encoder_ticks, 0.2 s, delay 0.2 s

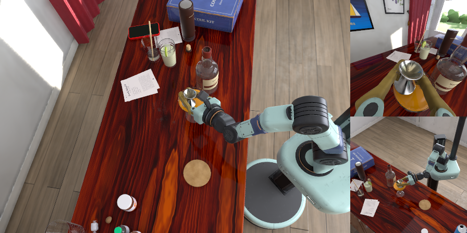R joints 44 23 119 -122 49 -20, 266 -394 165, 8 -96 -27, -98 -3 -20, 15. Torso joints 818. Camera 476 -14 923, -16 -40 -90, -81 58 -11
2545,2310,3407,655,2607,1817,15,818

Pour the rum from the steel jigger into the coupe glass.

2551,2315,3406,647,2602,2329,12,818
